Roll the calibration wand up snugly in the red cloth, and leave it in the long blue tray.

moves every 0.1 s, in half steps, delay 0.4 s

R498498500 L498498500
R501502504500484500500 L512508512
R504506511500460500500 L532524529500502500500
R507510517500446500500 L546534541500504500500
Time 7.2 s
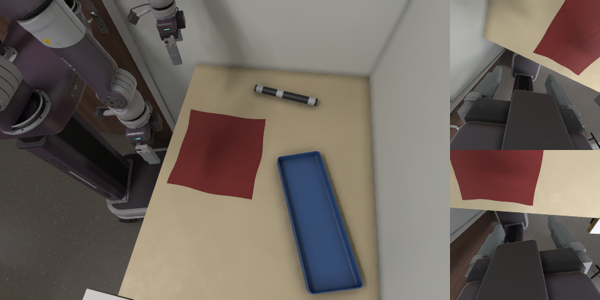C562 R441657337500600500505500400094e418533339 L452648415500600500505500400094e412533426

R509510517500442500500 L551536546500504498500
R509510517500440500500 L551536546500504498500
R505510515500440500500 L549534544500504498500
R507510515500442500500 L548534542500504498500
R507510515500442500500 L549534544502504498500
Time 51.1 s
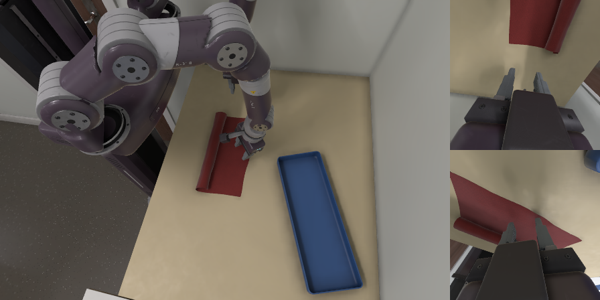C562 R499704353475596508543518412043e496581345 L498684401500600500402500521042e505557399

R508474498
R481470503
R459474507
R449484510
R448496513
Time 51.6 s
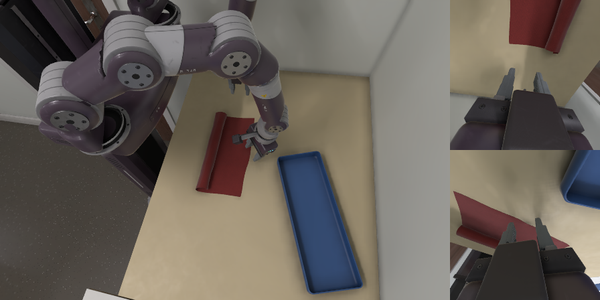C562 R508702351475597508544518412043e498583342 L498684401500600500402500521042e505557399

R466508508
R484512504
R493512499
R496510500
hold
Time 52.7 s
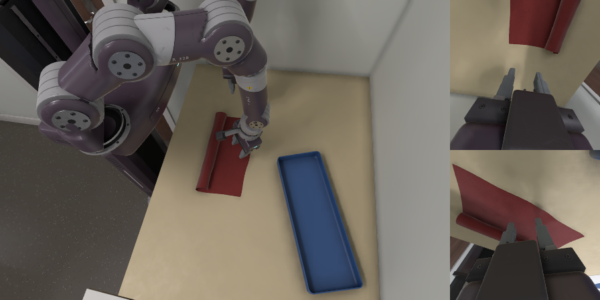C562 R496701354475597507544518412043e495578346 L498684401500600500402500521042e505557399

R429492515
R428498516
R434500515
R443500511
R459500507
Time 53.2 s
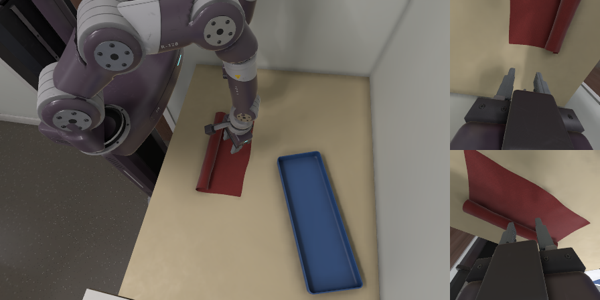C562 R488694356476597507544518412043e491570348 L498684401500600500402500521042e505557399

R473500505
R483500502
R491500500
hold
hold
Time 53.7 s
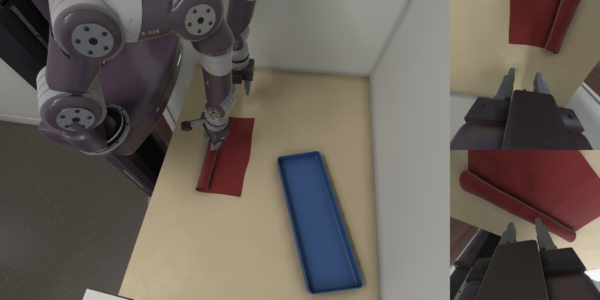C562 R472694359476597507544518412043e482570353 L498684401500600500402500521042e505557399

R494504501
R490508503
R492512502
R494514501
R494516501
R494514501
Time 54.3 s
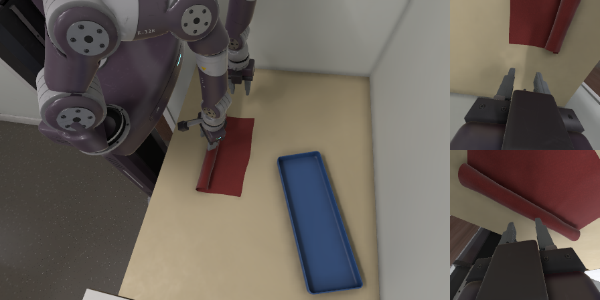C562 R470695359475597507543518412043e480570354 L498684401500600500402500521042e505557399

R496510500
R496508500
R496508500
hold
hold
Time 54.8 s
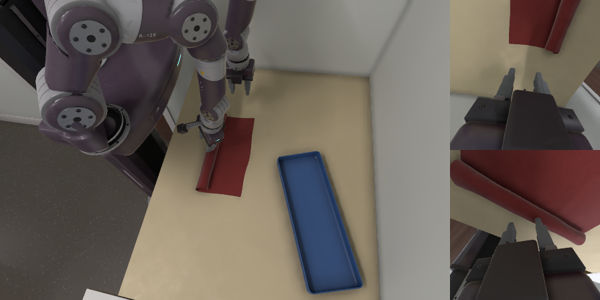C562 R468699360475597507544518412043e480574354 L498684401500600500402500521042e505557399

hold
R509510496
R525512492
R531514491
R531514491
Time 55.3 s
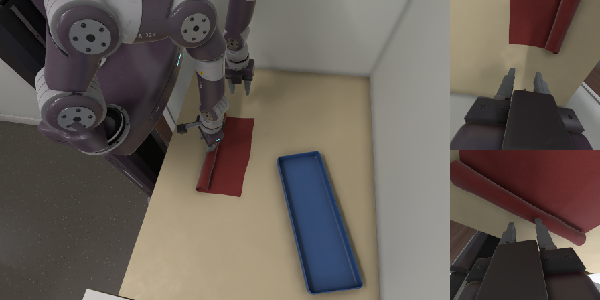C562 R468699360476597507544517412043e479575355 L498684401500600500402500521042e505557399

R531516491
R531516491e532518488 Le498500501
R534514492
R536514491
R538512490
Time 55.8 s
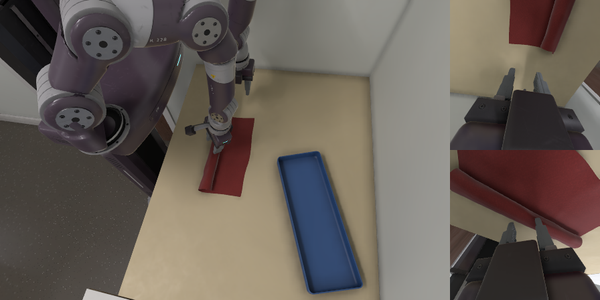C562 R475700358476597507544517412043e485576353 L498684401500600500402500521042e505557399

R531508491
R521496494
R507482496
R483472502
R462472508
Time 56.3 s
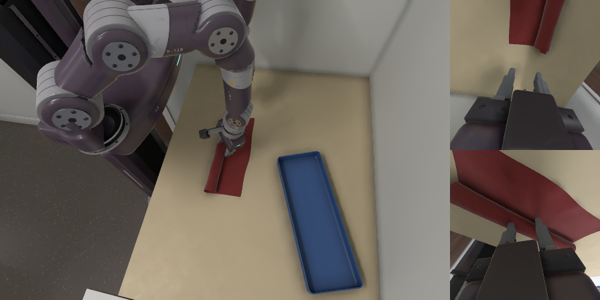C562 R485702356475596508544519412043e492578349 L498684401500600500402500521042e505557399

R448484513
R447498511
R465508506
R483512502
R494512501
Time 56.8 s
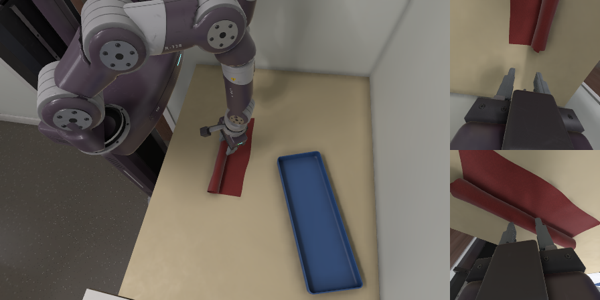C562 R484698356475597508543518412043e491573350 L498684401500600500402500521042e505557399

R496510500
R498502501500500500500
hold
hold
R499500498
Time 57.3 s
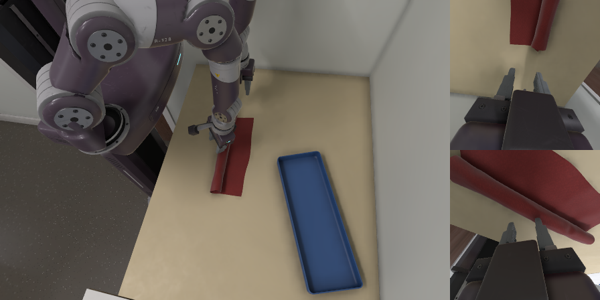C562 R477698358476597507544518412043e487573352 L498684401500600500402500521042e505557399

hold
R499496498
R502488499
R505480497
R513484495
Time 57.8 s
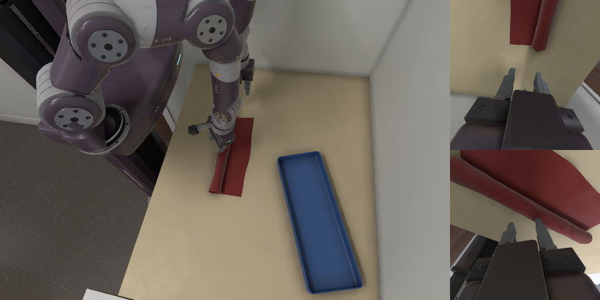C562 R477699358476597507544518412043e487574353 L498684401500600500402500521042e505557399

R517492494
R509504496
R499514498
R494516501
R494514501
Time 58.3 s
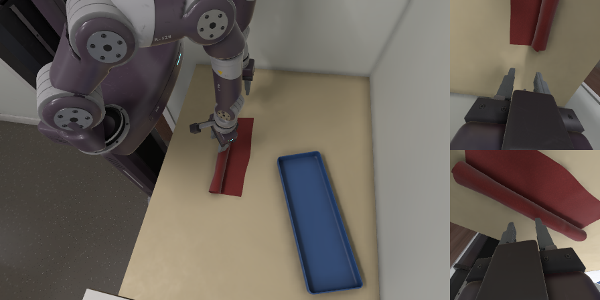C562 R479696357476597507544518412043e488571352 L498684401500600500402500521042e505557399

R494512501
R496508500
R497504499
hold
hold
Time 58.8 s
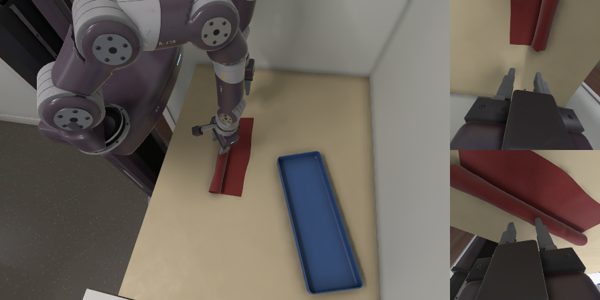C562 R479699357475597507544518412043e489574351 L498684401500600500402500521042e505557399

R498504501 L495500498500504500540
R510508497 L479510490500520500540
R521510494 L462520483500536500539
R529512492 L456526480500544500500
R529514492 L456528480500546500500
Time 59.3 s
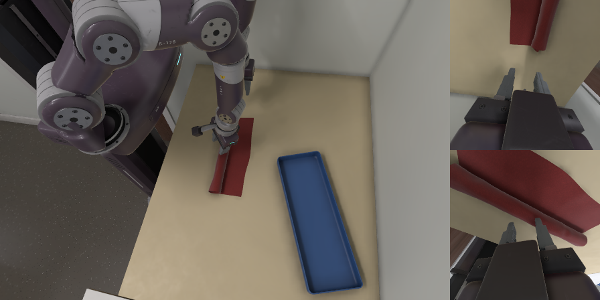C562 R479700357476597507544517412043e489575352 L498684401500600500402500522042e505557399

R529512492 L454526480499546498500
R529512492 L454524480499546498500
R529512492 L460522482500540500500
R529510490 L465518484500532500500
R529508492 L474512488500524500500
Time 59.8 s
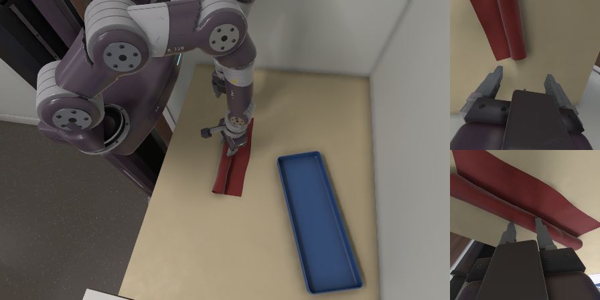C562 R487701356475597506544517412042e492576350 L488691397500600500416500555090e503564390

R528506493 L486508494498516501500
R517506494 L492504497498508501500
L495502498
L496500500500502500500
L497498499
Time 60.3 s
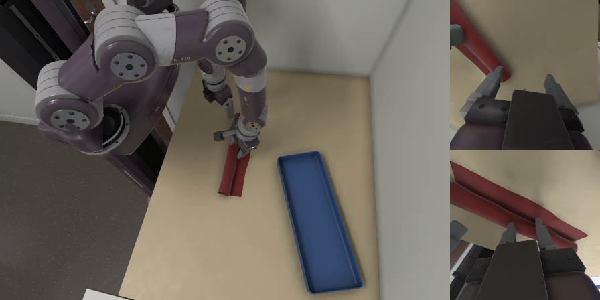C562 R495702354475597508544518412043e495578346 L480696393500600501437500578090e498572379

hold
hold
hold
hold
L494514501
